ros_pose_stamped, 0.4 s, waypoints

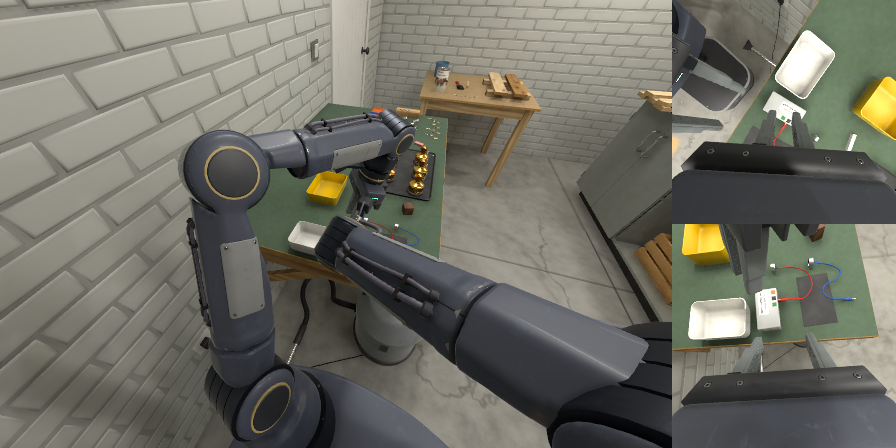R 385 157 1002, 58 10 -81, 15 -99 -1, 61. L 464 206 1039, -12 26 -96, 79 61 6, 22. Camera 44 38 1464, 62 32 -71, 45 -89 0
right_pose: {position: {x: 0.3850, y: 0.1569, z: 1.0024}, orientation: {x: -0.948, y: -0.071, z: -0.308, w: 0.030}}
right_gripper: {position: 0.0613}
left_pose: {position: {x: 0.4644, y: 0.2063, z: 1.0387}, orientation: {x: -0.432, y: -0.890, z: -0.092, w: 0.114}}
left_gripper: {position: 0.0222}

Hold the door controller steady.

right_pose: {position: {x: 0.4123, y: 0.1990, z: 0.9330}, orientation: {x: -0.913, y: -0.092, z: -0.395, w: 0.041}}
left_pose: {position: {x: 0.5168, y: 0.1519, z: 0.9436}, orientation: {x: -0.620, y: -0.757, z: -0.131, w: 0.161}}
